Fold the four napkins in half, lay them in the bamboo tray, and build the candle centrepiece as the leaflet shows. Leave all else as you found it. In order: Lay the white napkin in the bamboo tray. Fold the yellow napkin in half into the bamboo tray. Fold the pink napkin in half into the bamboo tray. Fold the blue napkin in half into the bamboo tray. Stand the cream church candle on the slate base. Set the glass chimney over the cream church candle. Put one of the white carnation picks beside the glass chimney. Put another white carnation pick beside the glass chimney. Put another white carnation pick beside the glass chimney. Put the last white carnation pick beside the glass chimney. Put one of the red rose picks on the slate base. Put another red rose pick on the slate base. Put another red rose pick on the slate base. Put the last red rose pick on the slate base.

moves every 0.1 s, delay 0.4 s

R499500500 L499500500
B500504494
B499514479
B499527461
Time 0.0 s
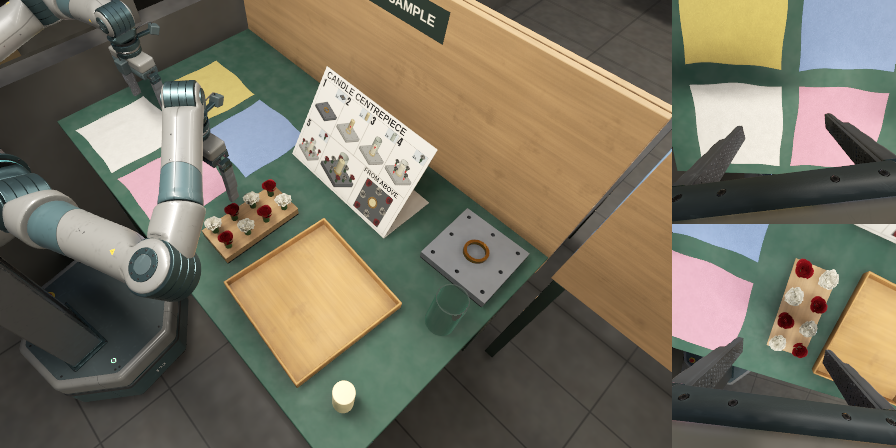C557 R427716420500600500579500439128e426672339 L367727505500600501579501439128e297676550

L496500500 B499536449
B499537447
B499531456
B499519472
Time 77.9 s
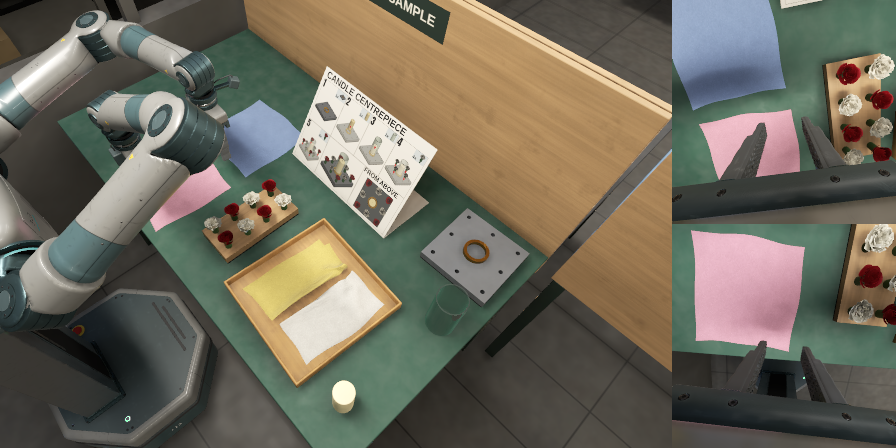C557 R381734431500600500562500422055e439632380 L421734463501600500563499422056e349674508

R494504503 L494503503
R488508507 L487507507
R479514512 L478513513
R473519516500499500500 L472519517
R468527519e477512541 L468527521500499500500
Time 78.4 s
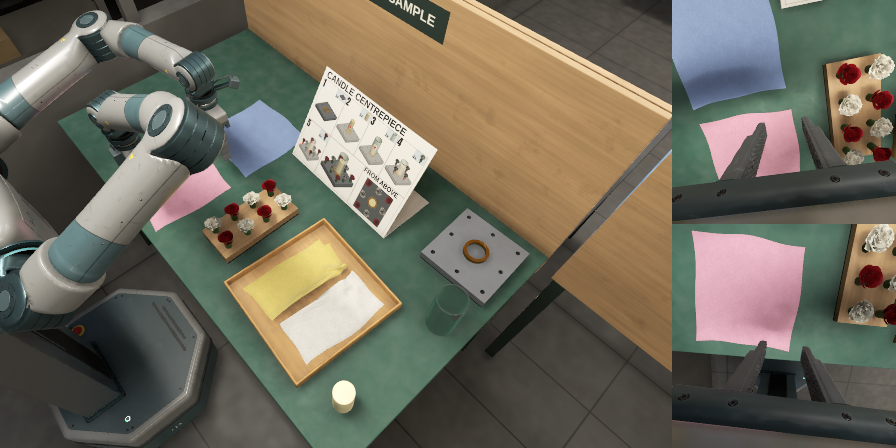C557 R381734431500600500562500422055e439632380 L421734464501600500563499422056e349674508

R466534522500499500500e474516545 L466534523501499501500
R468541521500499500500e474521546 L467541523
R472544520e477526543 L471544521
R479543516e482526536 L477543517
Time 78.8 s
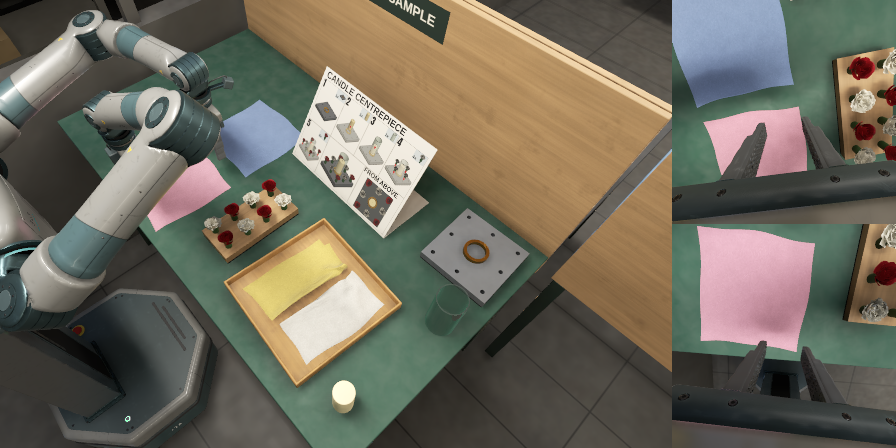C557 R376737435500600500563500422055e435634388 L416737467501600500563499422056e343677513

R484540512e487524528 L484540512
R489533508e491522521 L489533508
R493525505e494516514 L493526505
R496515502e497510508 L496515503
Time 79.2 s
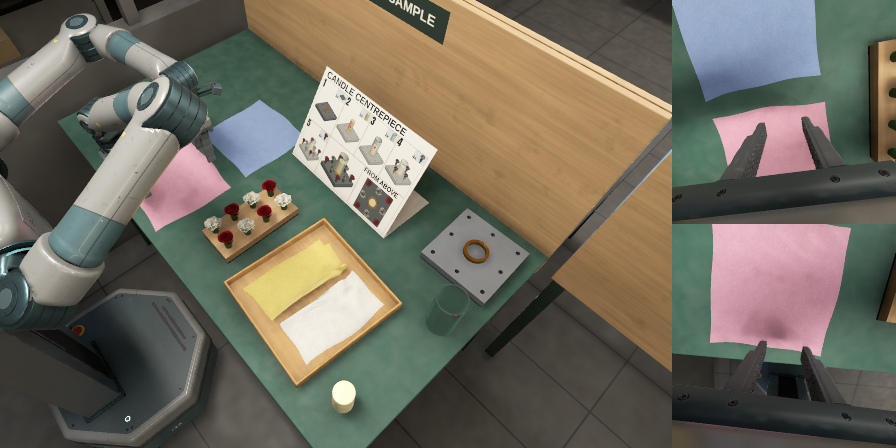C557 R365750442501600499563499423055e426641403 L405750475500600500563500423056e333684520

Re499504503
hold
R500501499
hold
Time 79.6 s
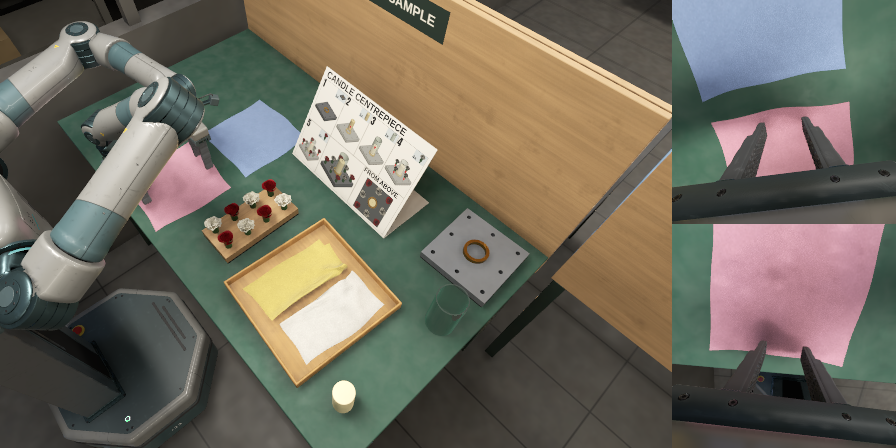C557 R361762446500600499563499423055e422648412 L400762479500600500563500423056e328691522

hold
hold
hold
R501500498 L501500498
hold
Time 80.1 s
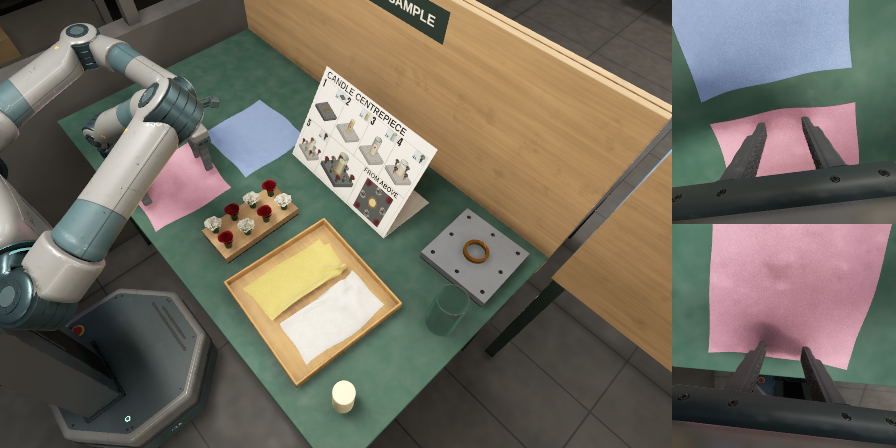C557 R360763446500600500563500423055e422649412 L400763479500600500563500423056e327692523

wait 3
R500505499 L499505499500499500500
R499509500500499501500 L499509500
R499513500 L498513500
R499513500 L499512500
R499509499 L499509499
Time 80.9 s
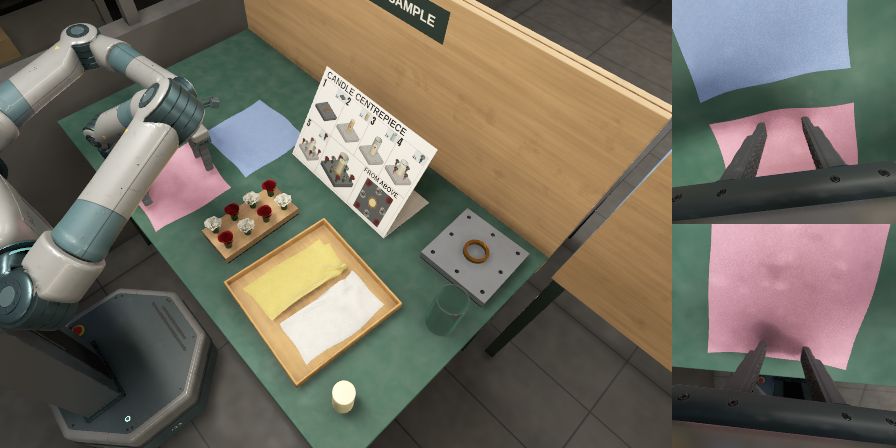C557 R361763446500600500563500423055e422649412 L400763479500600500563500423056e328692522

hold
hold
hold
hold
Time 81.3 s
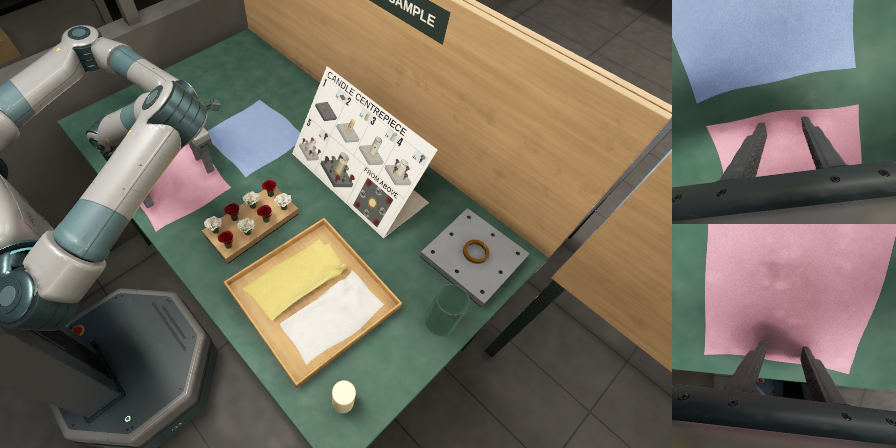C557 R360767446499600500564500423055e422652414 L400767479500600500564500423056e327694522

R499502500 L500502500
R499503500 L500503500
R500504499 L500504499
R500504499 L499504499
R500504499 L499505499
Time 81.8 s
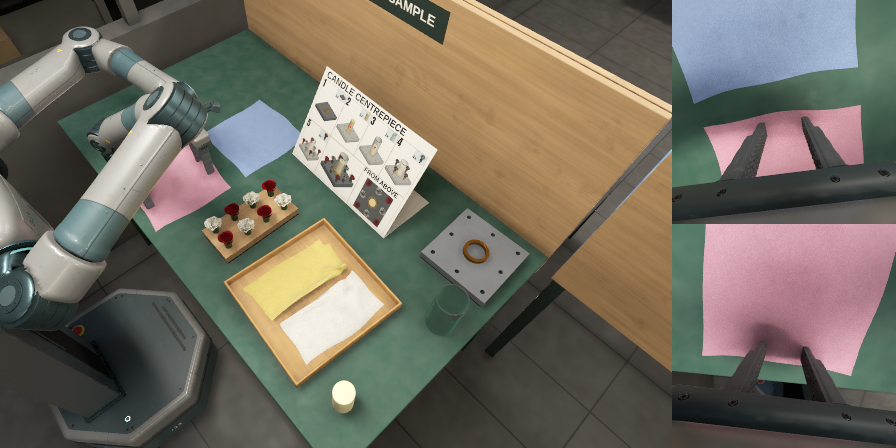C557 R360768446499600500564500423055e422653414 L400768479500600500564500423056e327695522

hold
L499504499
R500503499500500500493 L499504499499500500493
L499503499
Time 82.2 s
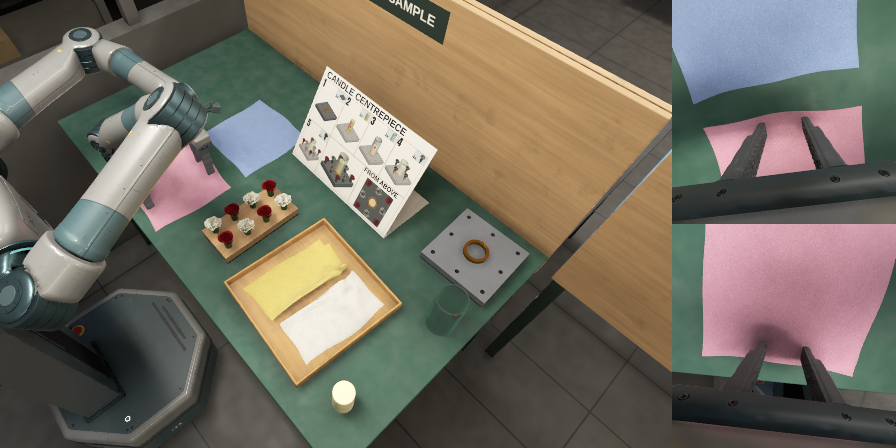C557 R360768446500600500564500423055e422653414 L400768479500600501564500423056e327695522

hold
hold
R500503499500500500493 L500503498500500500493
R500502499
R500502499500500500493 L500503498500500500493
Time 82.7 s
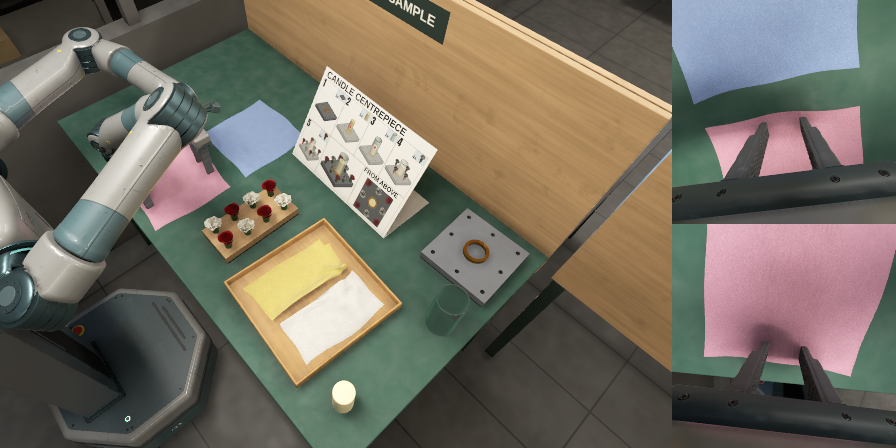C557 R360768446500600500564500423049e422653414 L400768479500600500564500423050e327695523

R500503499
R500503499501500500494 L499504499499500500493
hold
R500503499500500500493 L499503499499500500493
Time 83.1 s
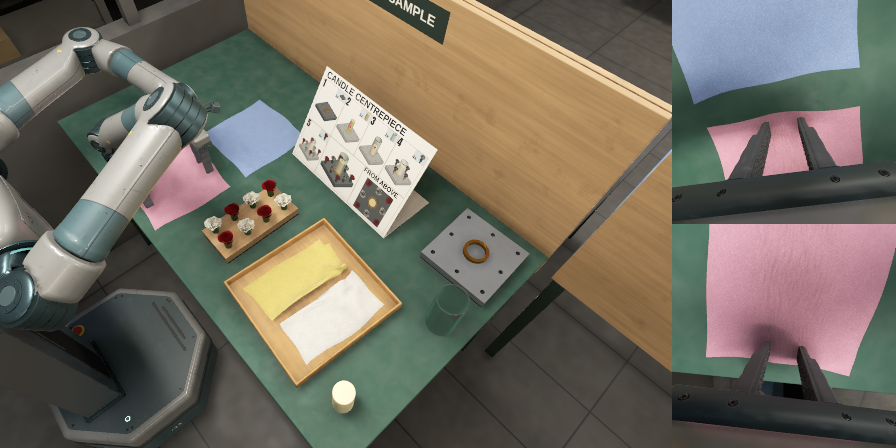C557 R360768446499600500564500423036e422653414 L400768479500600501564500423037e327695522

hold
R499503500500500500493 L500503498500500500493
hold
R500503499501500500494 L500503498500500500494
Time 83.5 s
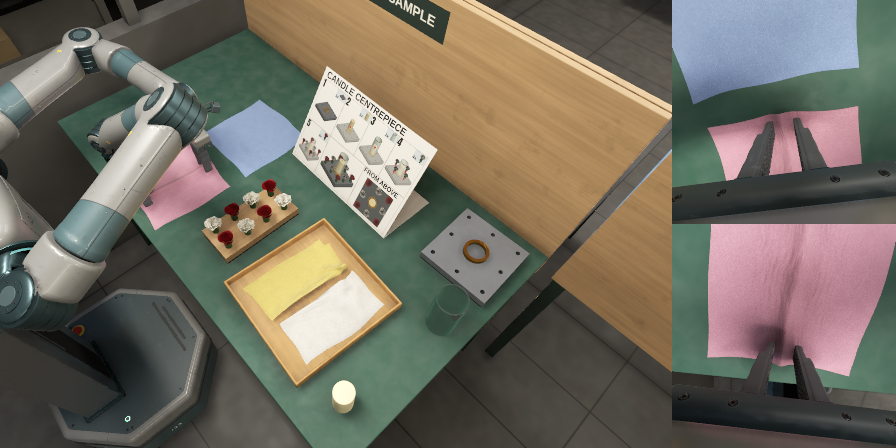C557 R360768446499600500564501423031e422653414 L400768479500600500564500423030e327695523

hold
R500503499500500500495 L499504499499500500495
hold
R499503500500500500497 L499503499499500500497
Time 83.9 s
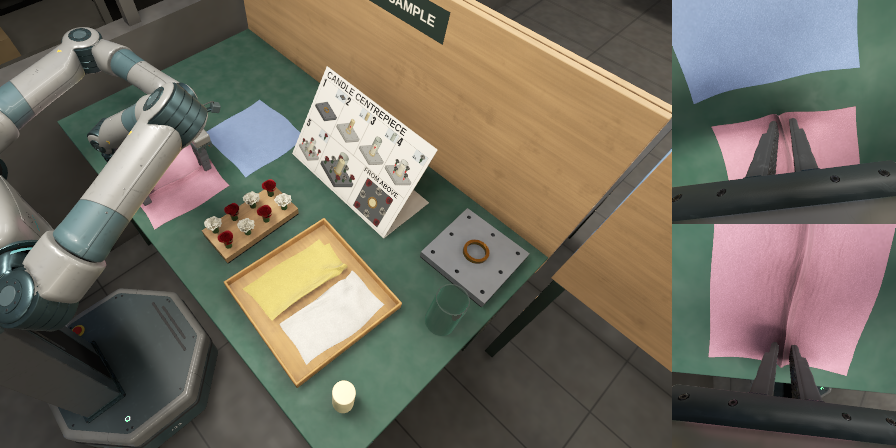C557 R360768446500600500564500423013e422653414 L400768479500600501564500423013e327695522

hold
R500503499500500500497 L500504499500500500497
hold
hold
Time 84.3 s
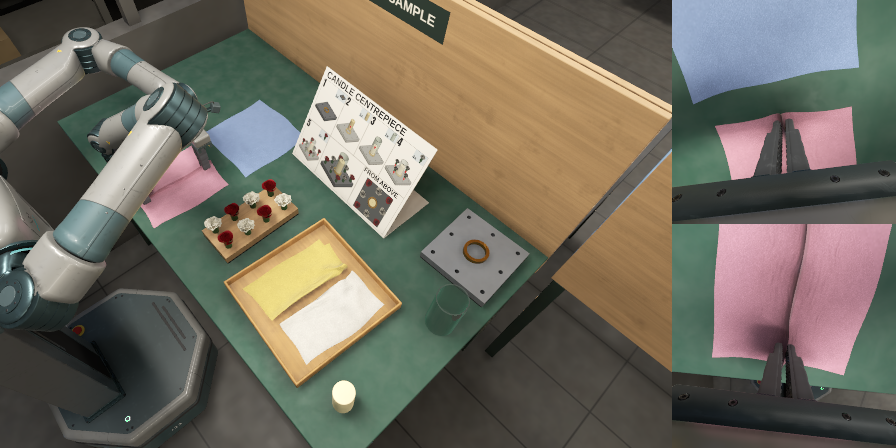C557 R360768446500600500564500423007e422653414 L400768479500600500564500423006e327695523

L500503499
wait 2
R500498499 L500498499
R500492499 L500493499
R500484499 L500484499
R499476499 L499476499
R499469499 L500468498
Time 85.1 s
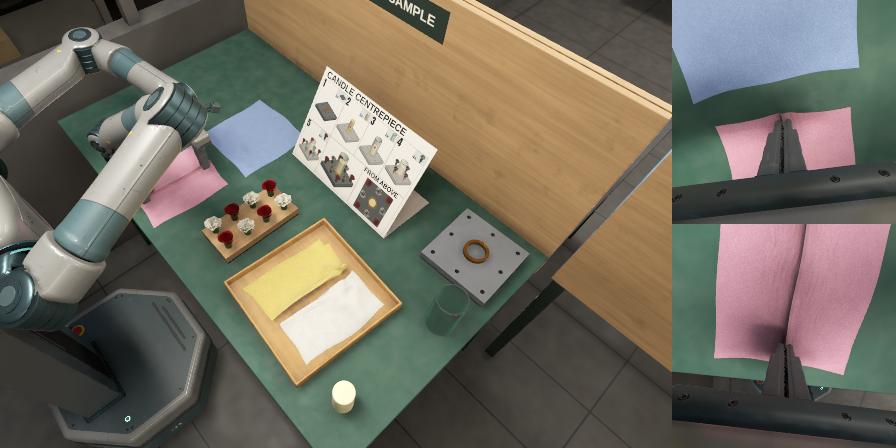C557 R360768446500600500564500423002e422653414 L400768479500600500564500423002e327695523

R500465499 L500463498
R501462499e502477484 L501461499
R502462499 L501461499
R501463498 L501462498500501501500
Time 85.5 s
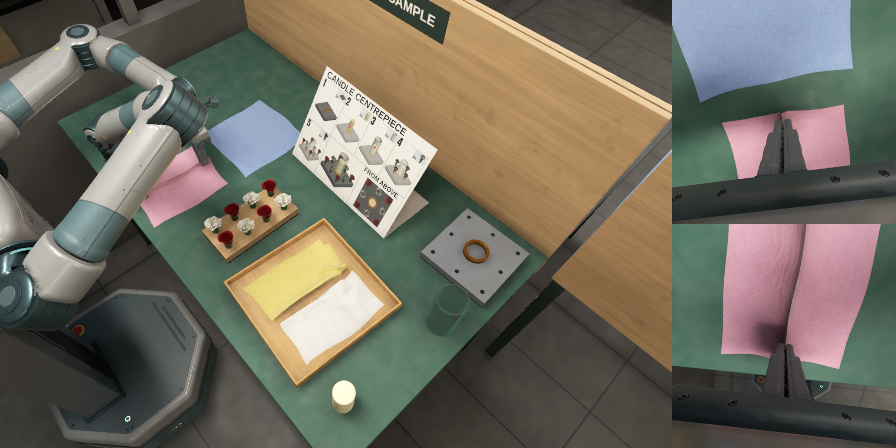C557 R360763446500600500564500423002e423651412 L400763479500600500564500423002e327693523

R501464498500501500500 L502463498
R503465498 L504465497
R506466497 L506465496
R510465495 L511465494e510476492
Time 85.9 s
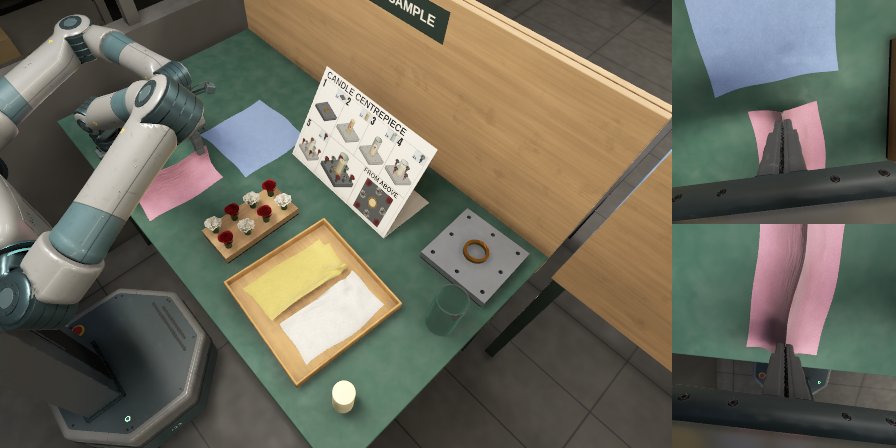C557 R361748446500600500564500423002e424641406 L400748479500600500564500423002e327684522

R514465492500501500500 L516465491500501500500e515476489
R520466490 L521466488
R524468487e515485468 L525468486500501500500
R527471486500501500500 L528471484
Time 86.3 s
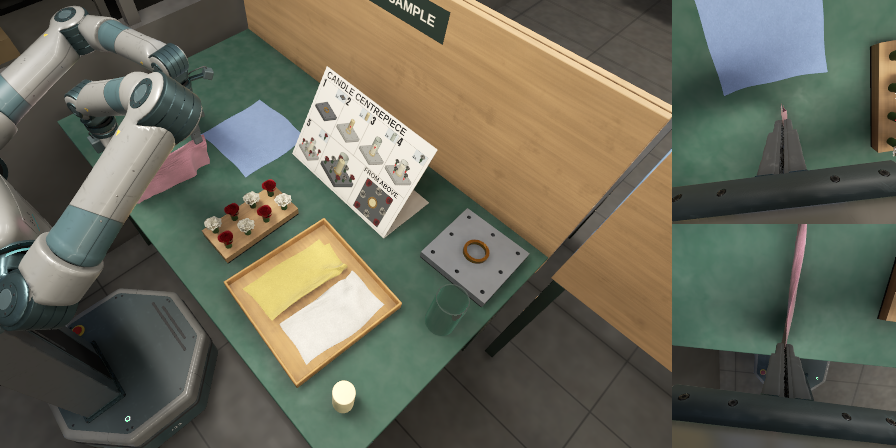C557 R363736445500600500564500423002e426636400 L402736478500600500564500423002e329677520

R528474484 L529475483500501500500
R528480484 L529480483
R528485483500501499500 L529485483
R528489483 L529489482500501499500
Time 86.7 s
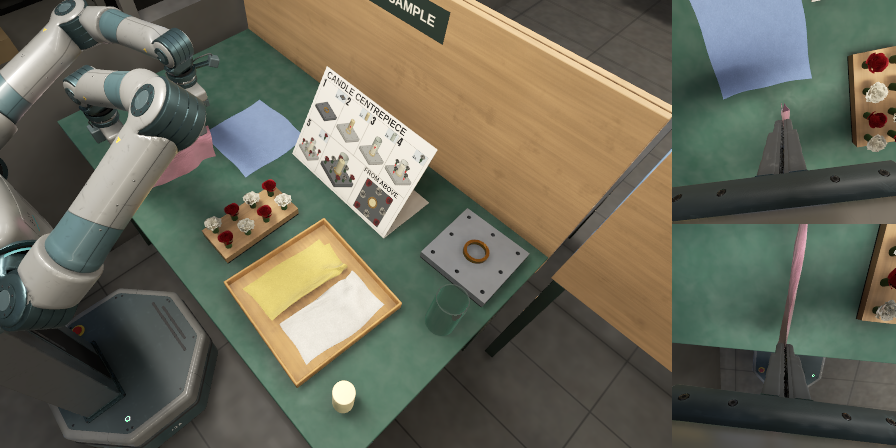C557 R369726443500600500563501422002e430632392 L409726475500600500563500422002e335671517

R529491482e518500469 L530491481
R530492480500501500500e519502467 L531493479501501499500
R531494479e519503465 L532494478
R530496479e518505468 L530496479
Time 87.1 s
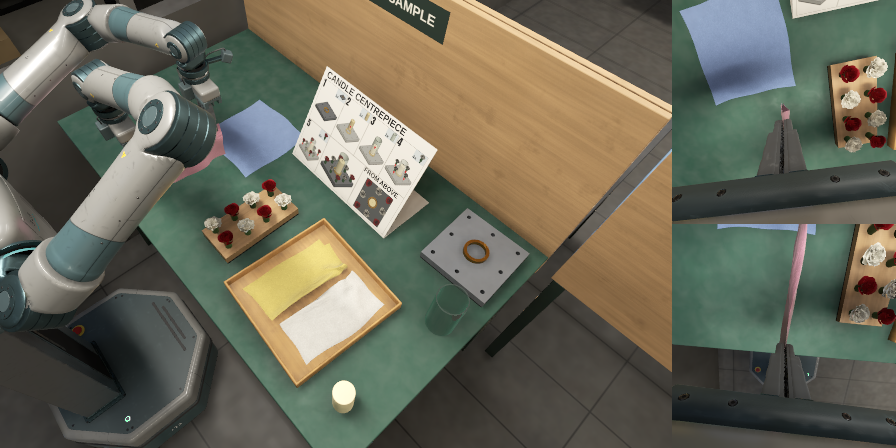C557 R380718437500600501562501422002e438629378 L420718468499600499562500422002e347666508

R526498481e515505472 L526497481
R520499485 L520499485
R515500489 L514500489
L508501493
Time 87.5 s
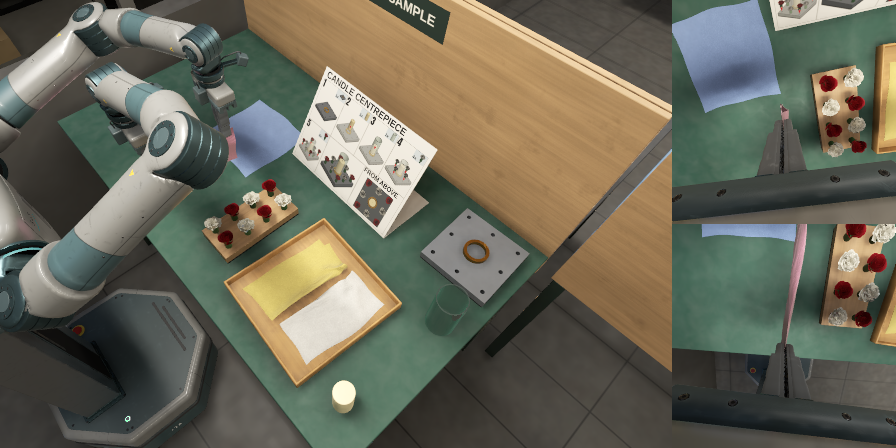C557 R391716430500600501561501421002e444630367 L431716461499600500561500421002e357664499

R504500497
L500500499499501500500
L499500500
hold
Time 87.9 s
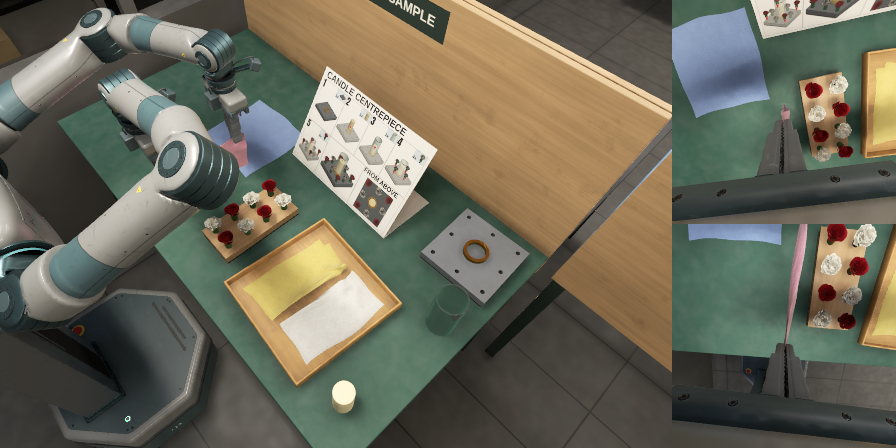C557 R396715426500600501561501421002e447631361 L437715458500600500562500421002e361664494

hold
hold
hold
R498501500
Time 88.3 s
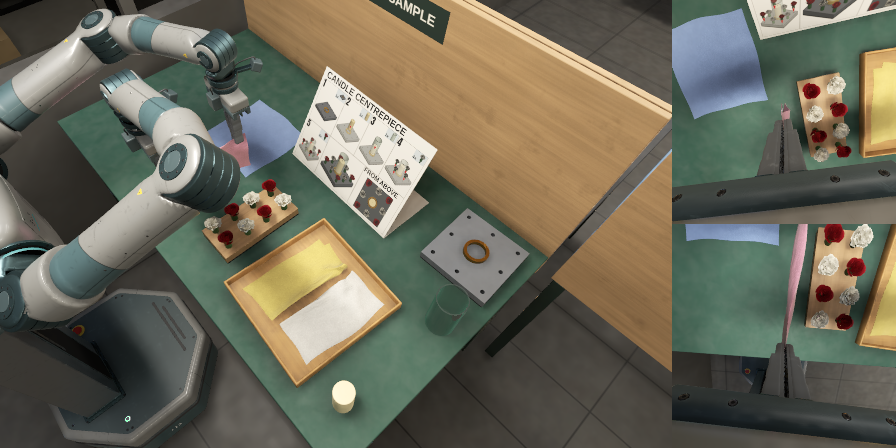C557 R397715426500600500561500421002e448632360 L438715457500600499561500421002e362664493

hold
R498501500 L498501500
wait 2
L499500499
hold
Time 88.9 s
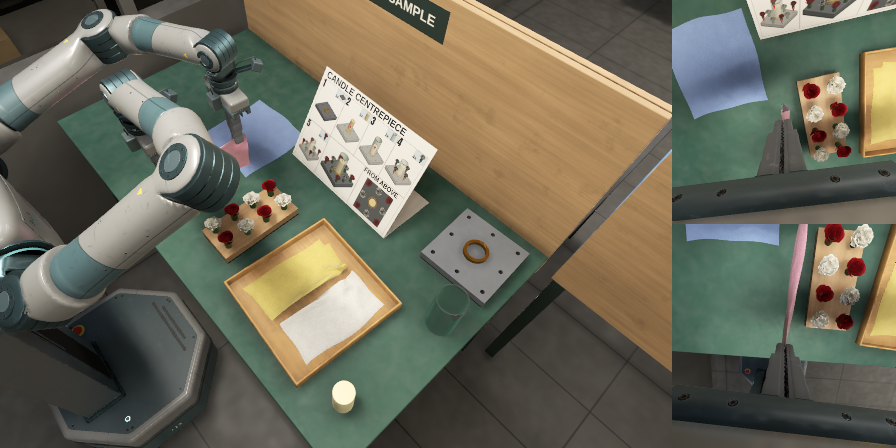C557 R397715426500600501561501421002e448632360 L438715457500600499561500421002e362664493

hold
B500498500
B500492500
B500483500
R500500498 B500474500
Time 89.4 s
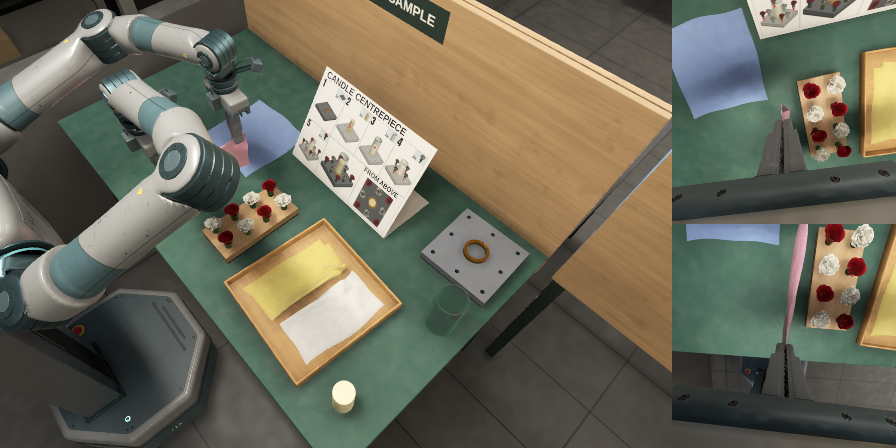C557 R397715426500600501561501421002e448632360 L437715457500600499561500421002e362664493

B501465500
L500501498501500500500 B501456501
B501449501
B500443500
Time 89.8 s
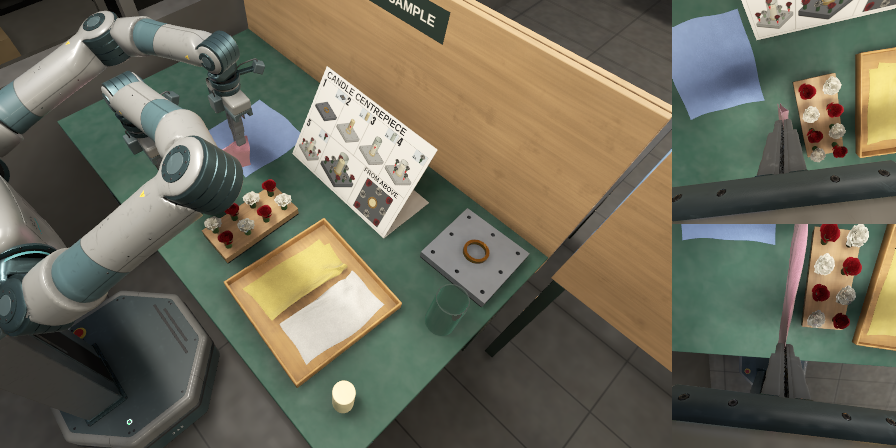C557 R401715421500600500561500421002e452632355 L441715453500600499561499421002e366664489

B501438500
B501433501
B501430501
B501429500
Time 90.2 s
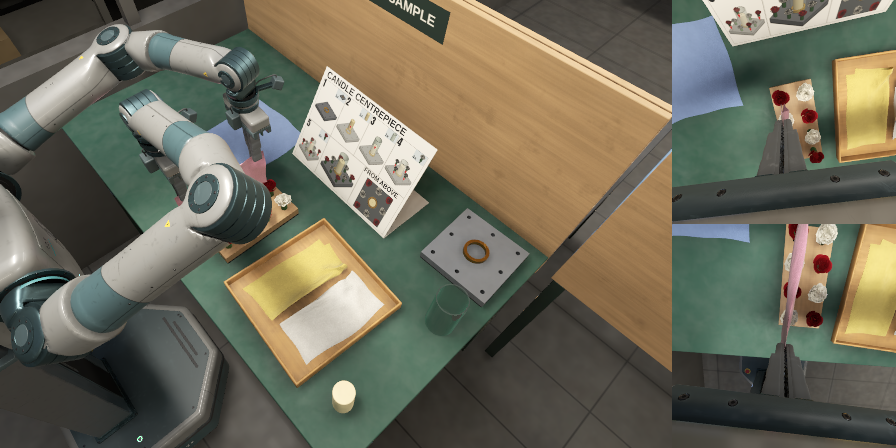C557 R414715406500600500561500421002e466632340 L455716437500600500561500421002e380664473

B501429500
L499500500 B501429500
B500431501
B501435501
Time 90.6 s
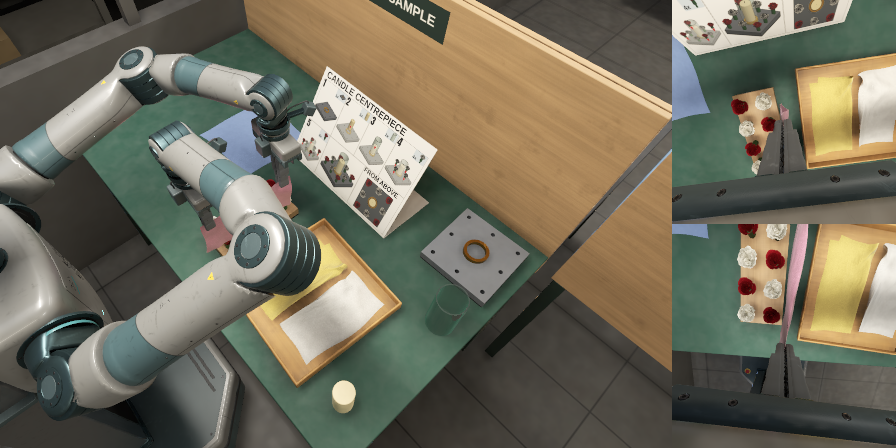C557 R434715384500600501562501421002e485632319 L474716416500600500561500421002e399664451

B501440500
B501446500
B500453500
B500460500
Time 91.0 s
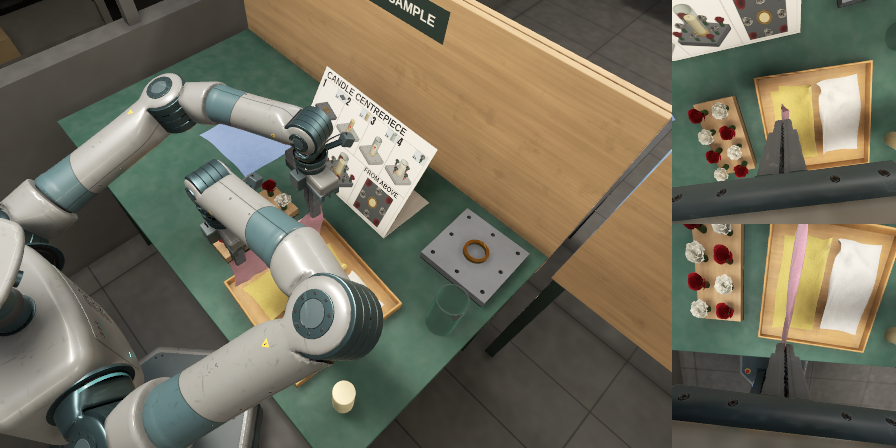C557 R451715365500600501562501421002e500632302 L491716396500600500561500421002e413664435

B500468500
B501477500
B500487500
hold
